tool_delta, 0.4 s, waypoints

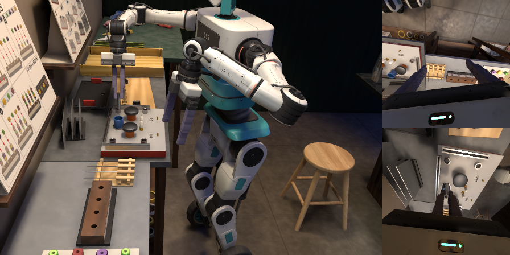R -243 657 1326, 3 94 -34, 100 0 8, 13. L -15 594 992, -20 98 -8, 37 0 -93, 128. Base. Camera 806, 3 51 86, 100 -7 0

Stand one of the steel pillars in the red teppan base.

R352490557501499500487 L500500500500500500500 B500500500
